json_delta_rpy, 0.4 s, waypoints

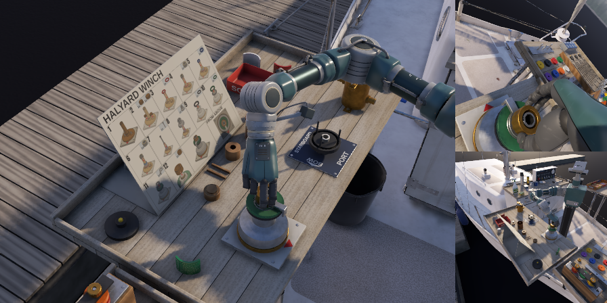R 533 -72 160, -1 1 -100, -6 100 1, 41, tips 14 17 124, 24 73 125, 6 72 125, -10 40 65, -21 39 59. Base. Camera 584 729 1094, 3 -70 -71, -100 -6 1

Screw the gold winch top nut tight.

{"arm": {"position": {"x": 0.5, "y": -1.7, "z": 0.2}, "rotation": {"roll": -0.6, "pitch": 0.1, "yaw": -36.8}, "grip": 0.26, "thumb": {"thumb_x": 2.7, "thumb_y": 20.8, "thumb_z": -3.1}, "index": {"index_x": -1.8, "index_y": -12.0, "index_z": -2.2}, "middle": {"middle_x": 0.1, "middle_y": -11.1, "middle_z": -3.3}, "ring": {"ring_x": 0.0, "ring_y": 0.0, "ring_z": -4.3}, "little": {"little_x": 1.1, "little_y": 1.0, "little_z": -4.3}}, "base": {"forward": 0.1, "left": 0.1, "turn_left": 0.0}}
